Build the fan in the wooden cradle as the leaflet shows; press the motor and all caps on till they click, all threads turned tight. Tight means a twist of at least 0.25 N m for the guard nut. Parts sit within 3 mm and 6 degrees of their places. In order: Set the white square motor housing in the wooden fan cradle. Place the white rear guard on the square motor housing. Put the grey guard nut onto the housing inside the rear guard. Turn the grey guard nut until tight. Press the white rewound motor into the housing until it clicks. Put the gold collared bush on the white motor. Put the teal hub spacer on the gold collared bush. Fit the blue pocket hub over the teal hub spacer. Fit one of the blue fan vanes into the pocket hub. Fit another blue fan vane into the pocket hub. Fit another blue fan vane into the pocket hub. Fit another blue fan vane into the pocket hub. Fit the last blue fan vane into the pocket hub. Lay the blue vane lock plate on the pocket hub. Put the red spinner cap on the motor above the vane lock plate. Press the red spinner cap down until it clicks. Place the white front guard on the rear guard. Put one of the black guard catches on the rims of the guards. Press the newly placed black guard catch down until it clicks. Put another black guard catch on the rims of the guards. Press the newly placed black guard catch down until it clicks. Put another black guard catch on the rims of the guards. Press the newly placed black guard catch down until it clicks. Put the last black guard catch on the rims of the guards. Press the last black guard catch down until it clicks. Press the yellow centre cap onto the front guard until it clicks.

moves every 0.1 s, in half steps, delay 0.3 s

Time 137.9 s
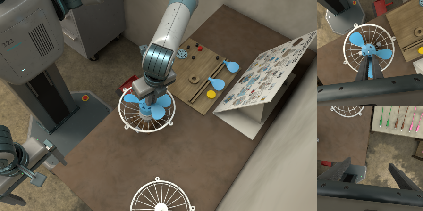C560 R426681294500600500438500422128e350635262 L497696367492599512583500555011e521625442

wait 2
L499510502500502500500
L499522502
L501532502
L501532502
L501528502
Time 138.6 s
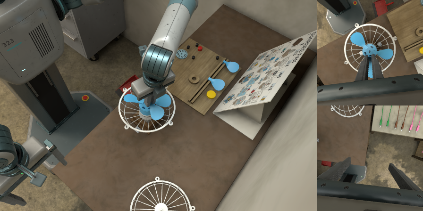C560 R426681294500600500438500422128e350635262 L496697367492599512584500555011e521626442

L499524502
L499520502
L499518502
L499512502
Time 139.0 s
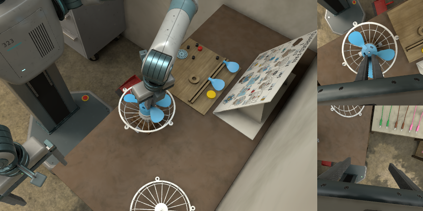C560 R426681294500600500438500422128e350635262 L497702367492599512584500554011e522629442

hold
hold
hold
hold
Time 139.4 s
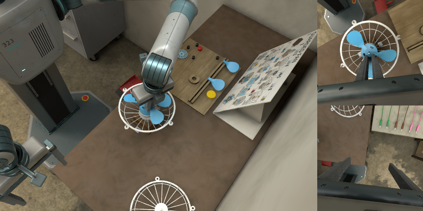C560 R426681294500600500438500422128e350635262 L497705367492599512584500554011e522630442

L499498502500500500508
hold
hold
hold
L499492502
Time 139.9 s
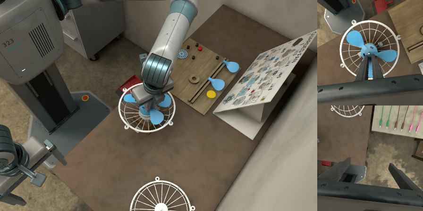C560 R426681294500600500438500422128e350635262 L496705367492599512584500554019e522630442

L501478502
L512460511
L531444528500496500500
L558446554502494499500
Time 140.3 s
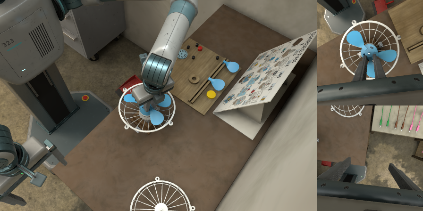C560 R426681294500600500438500422128e350635262 L496704367492599512584500554019e522630442

L581464576502490499500e508490583
L599486594502488499500e510504597
L607502602500488500500e509514602
L610512603501488502516e507524600
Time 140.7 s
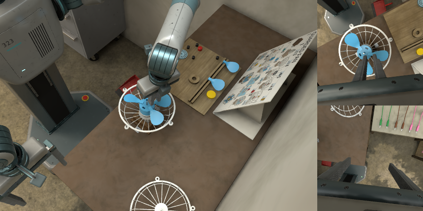C560 R426681294500600500438500422128e350635262 L502697372492599512583500556019e522628446

L610520603502488501500e505530593
L609528601502488499500e502534585
L609532601502488499500e500534577
L609536599502488499500e498532570
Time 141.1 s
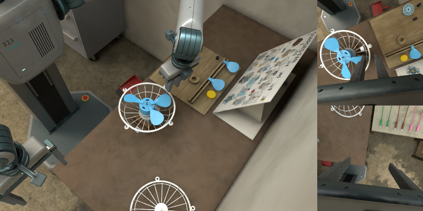C560 R426681294500600500438500422128e350635262 L519697387491599512579500561035e524629463

L609536599502486499500e496532564
L607538600502486499500e496530556
L607538600502488499500e495528547
L607538600502488499500e495524539
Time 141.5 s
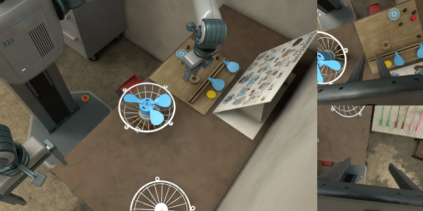C560 R426681294500600500438500422128e350635262 L539703405489599512574500567035e524635479

L609538599502488499500
L607538600502488499500
L607538600502488499500
L606536596502488499500
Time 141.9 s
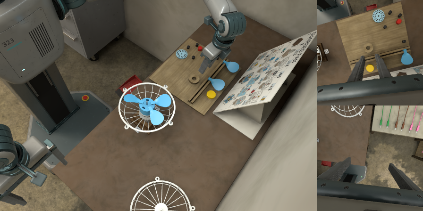C560 R426681294500600500438500422128e350635262 L556710420487599512569500572035e523639487

L601534593502488499500e503520491
L586528579499490498500
L561520559
L538512537501496498500
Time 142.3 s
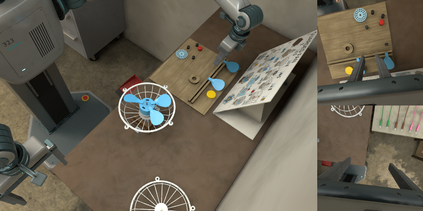C560 R426681294500600500438500422128e350635262 L571715434486598511565501576035e523643489

L522504518
L511502509501498498500
hold
hold
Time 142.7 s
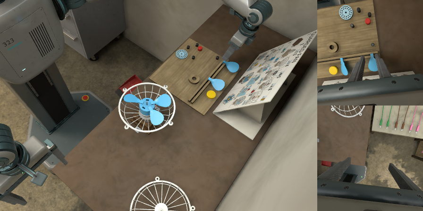C560 R426681294500600500438500422128e350635262 L581719443485598511562501579035e523645488

hold
hold
hold
hold
L495496497
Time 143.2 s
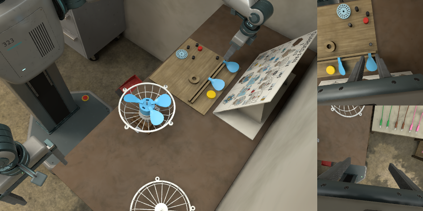C560 R426681294500600500438500422128e350635262 L582719444486598511561500579035e523645487

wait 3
L498496501
hold
hold
L496510501500500500496
L492526502
L489546505
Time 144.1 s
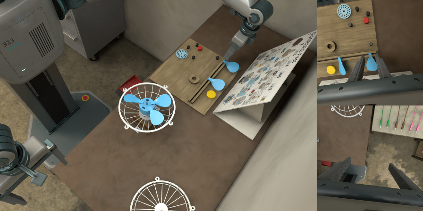C560 R426681294500600500438500422128e350635262 L582719443486598511561500579035e523645487

L489556505500500500496
L491550505
L493538504500500500496
hold
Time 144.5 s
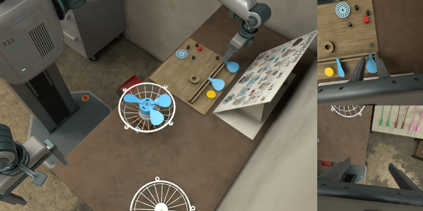C560 R426681294500600500438500422128e350635262 L581725444486598511561500579027e523648488

L494508502
hold
hold
hold
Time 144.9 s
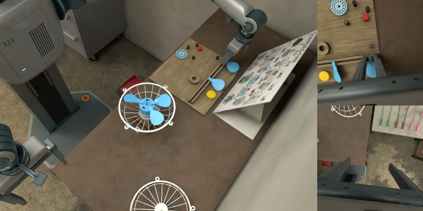C560 R426681294500600500438500422128e350635262 L581730444486598511561500579023e523650488

L498496501500500500496
hold
L498496499500500500496
hold
L498498499500500500496
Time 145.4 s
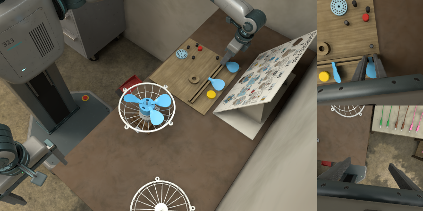C560 R426681294500600500438500422128e350635262 L581730445486598511561500579019e523650489

L498498501
L498498501500500500497
hold
hold
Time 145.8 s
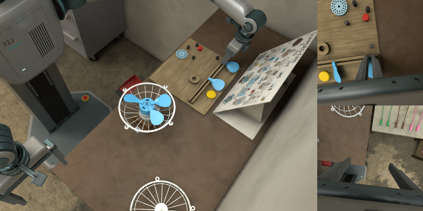C560 R426681294500600500438500422128e350635262 L581730444486598511561500579012e523650489

hold
L498488501
L498476501
L496456499e501480496
L488440493500504500500e498468499
L465436473500516500500
L437436450500532500500
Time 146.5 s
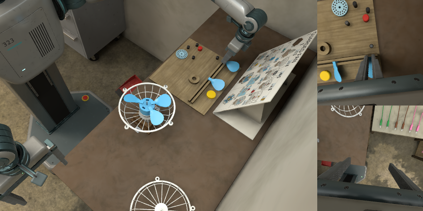C560 R426681294500600500438500422128e350635262 L581727444486598511561500579011e523649489

L414442429499544498500
L401446419498550499500
L395450414498552501500
L393452413498552501500e503474480
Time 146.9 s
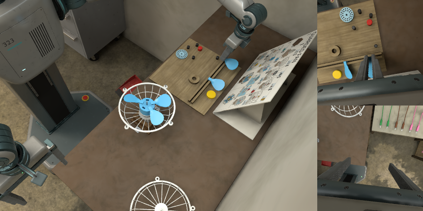C560 R426681294500600500438500422128e350635262 L573718438488598513571500570011e522644491

L392452411498554501500e505468467
L392452411498554501500
L392452411498554501500
L392452411498554501500
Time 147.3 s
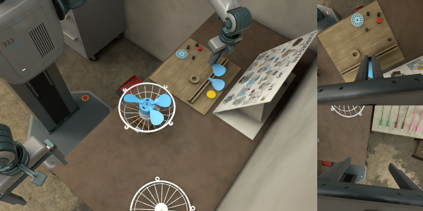C560 R426681294500600500438500422128e350635262 L557710424492599515588500547011e522640490

L392452411498554501500
L393454413499552502500e507468427
L398456416499552502500e505466425
L403458420498550501500
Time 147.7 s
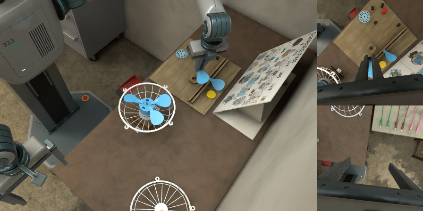C560 R426681294500600500438500422128e350635262 L541703410498599516598499519011e523635483

L405464420498548501500
L403470420498546501500
L400478417499548502500
L398482416499550502500e496478401
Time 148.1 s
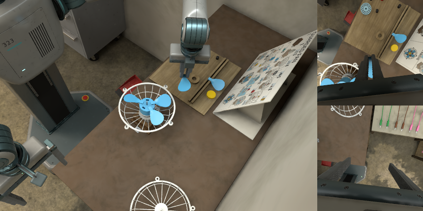C560 R426681294500600500438500422128e350635262 L527697398501599515600500494011e523631475

L395486412498552501500e492478396
L395488412498552501500e487478393
L398496416498550501500
L409506425499546502500
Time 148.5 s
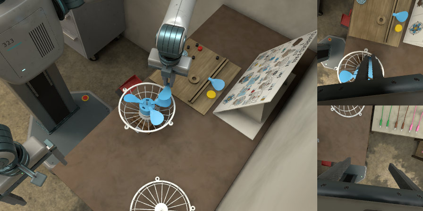C560 R426681294500600500438500422128e350635262 L509693383505599514594500465011e523626457

L429514444499534502500
L451516462499524502500
L473512479
L485508490498508501500
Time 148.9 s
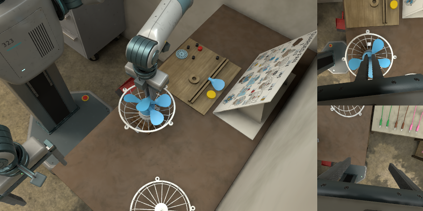C560 R426681294500600500438500422128e350635262 L496693372508599512583500444011e521624445

hold
hold
hold
hold
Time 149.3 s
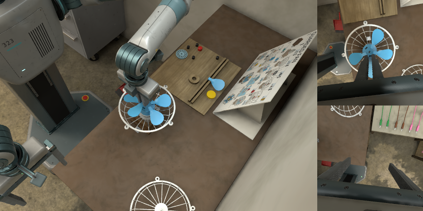C560 R426681294500600500438500422128e350635262 L491696367508599511578500438011e520626438

hold
hold
L501498504
L502500506
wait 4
